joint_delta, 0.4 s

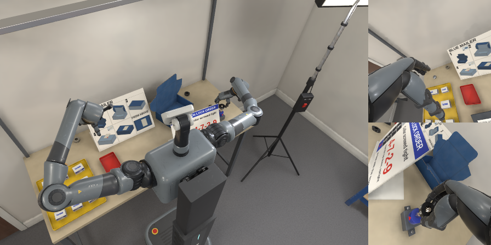R joints -5 82 -1 67 120 -71 -79, 419 -631 1001, 0 -1 -100, 69 72 -1, 35, tips 16 18 124, 26 69 125, 6 70 125, -14 42 56. L joints 85 110 -50 125 -87 88 -121, 429 263 1334, 0 0 -100, -94 -34 1, 96, tips 17 13 122, 29 -106 123, 6 -107 125, -18 -107 121. Torso joints 785. Base. Camera -417 364 2290, 50 -40 -76, -57 -82 5

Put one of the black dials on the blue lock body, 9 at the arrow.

R533457473465469505476485t501519497i499490498m500490497r500500500 L500499500500500501501500 B500500500
